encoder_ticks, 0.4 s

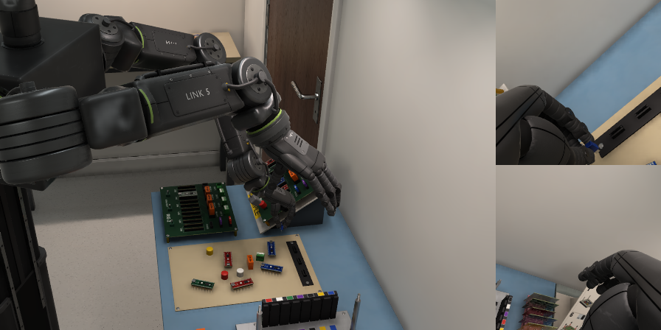R joints 122 34 -112 104 79 -67 73, 560 -100 502, 0 0 -100, 100 0 0, 81, tips 13 -10 103, 18 89 104, 3 90 105, -11 90 102, -24 88 86. L joints 58 59 -110 93 11 -47 112, 467 359 82, 0 0 -100, -90 -43 0, 0, tips 12 -33 105, 19 -46 106, 4 -46 105, -8 -34 48, -18 -34 44. Torso joints 922. Base. Camera 640 -829 1020, -19 82 -54, 97 24 3
3437,2436,772,3234,2949,1285,2880,81,13,-10,103,18,89,104,3,90,105,-11,90,102,-24,88,86,2709,2717,793,3107,2177,1510,3318,0,12,-33,105,19,-46,106,4,-46,105,-8,-34,48,-18,-34,44,922,0,0,2048

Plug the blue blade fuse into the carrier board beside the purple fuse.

3436,2435,771,3232,2948,1285,2880,81,13,-10,103,18,89,104,3,90,105,-11,90,102,-24,88,86,2615,2861,771,3320,2002,1411,3446,0,14,-52,97,17,-36,102,4,-38,101,-8,-35,47,-18,-35,43,922,0,0,2048
